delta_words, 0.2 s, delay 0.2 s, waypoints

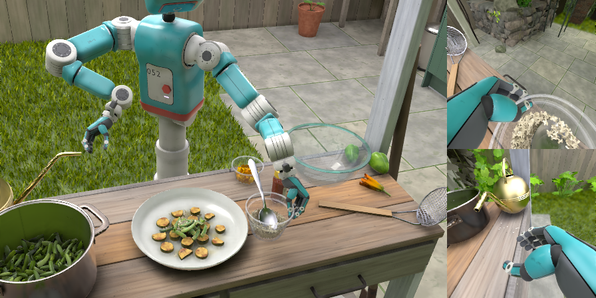R -295 794 1123, 19 56 -80, -98 17 -11, 33, tips 10 9 82, 14 52 82, 3 52 83, -8 53 81, -18 54 72. L 210 791 884, -29 69 -66, -95 -31 8, 0, tips 11 -27 81, 14 -33 82, 3 -32 82, -9 -31 81, -17 -30 71. Camera 919, 3 57 82, 100 -6 0

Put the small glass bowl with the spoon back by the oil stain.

R right 0 tipaway 0 open 1t500499500i500501500m500500500r500500500l500499500 L right 54 down 11 away 30 ccw 8t505468475i497522485m501514489r503510494l501500499
